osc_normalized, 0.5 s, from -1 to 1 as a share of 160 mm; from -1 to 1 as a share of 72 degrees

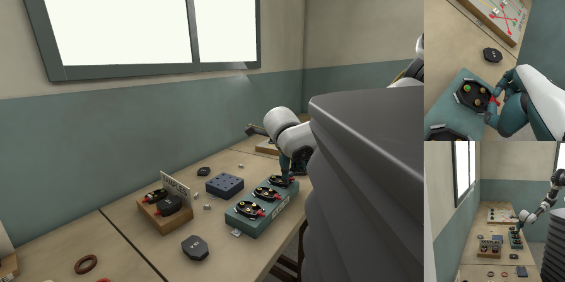R 119 -458 55, 2 0 -100, -47 -88 -1, 4, tips 19 32 107, 18 59 109, 6 45 64, -10 42 57, -21 41 52. Base. Camera 186 134 375, 26 -92 -30, -97 -24 -9

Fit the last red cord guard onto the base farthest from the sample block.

[0.003, 0.002, -0.038, -0.005, -0.017, 0.003, 1.00, 0.000, 0.000, 0.000, 0.000, 0.000, 0.000, 0.000, 0.000, 0.000, 0.000, 0.000, 0.000, 0.000, 0.000, 0.000, 0.000, 0.000, 0.000]
